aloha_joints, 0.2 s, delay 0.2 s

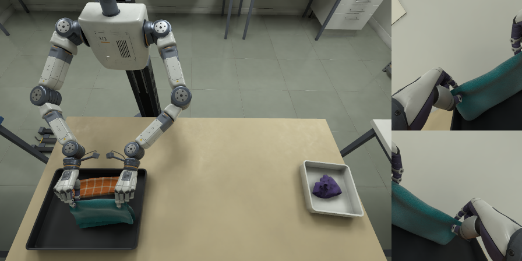R joints 59 21 -73 63 -22 -34 96, 808 -103 123, 66 12 -74, 74 0 67, 0, tips 16 38 124, 16 60 126, 7 45 63, -10 43 56, -22 42 51. L joints 64 20 -84 62 -20 -37 104, 808 86 123, 66 -12 -74, -75 0 -67, 0, tips 16 -38 122, 16 -61 125, 6 -45 63, -10 -43 56, -22 -42 51. Torso joints 720. Base. Camera 1000 383 992, -54 1 -84, 0 100 2
[1.121, 0.351, -1.468, 1.086, -0.357, -0.641, 1.814, 0.00, 0.016, -0.038, 0.122, 0.016, -0.061, 0.125, 0.006, -0.045, 0.063, -0.010, -0.043, 0.056, -0.022, -0.042, 0.051, 1.023, 0.368, -1.275, 1.100, -0.389, -0.587, 1.669, 0.00, 0.016, 0.038, 0.124, 0.016, 0.060, 0.126, 0.007, 0.045, 0.063, -0.010, 0.043, 0.056, -0.022, 0.042, 0.051, 0.720, 0.000, 0.000, 0.000]

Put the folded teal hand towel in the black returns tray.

[1.113, 0.372, -1.474, 1.132, -0.336, -0.667, 1.795, 0.00, 0.016, -0.049, 0.119, 0.018, -0.044, 0.119, 0.006, -0.044, 0.063, -0.010, -0.043, 0.056, -0.021, -0.041, 0.051, 1.010, 0.389, -1.274, 1.146, -0.361, -0.608, 1.644, 0.00, 0.016, 0.046, 0.122, 0.017, 0.050, 0.123, 0.007, 0.045, 0.063, -0.010, 0.042, 0.056, -0.021, 0.041, 0.051, 0.720, 0.000, 0.000, 0.000]
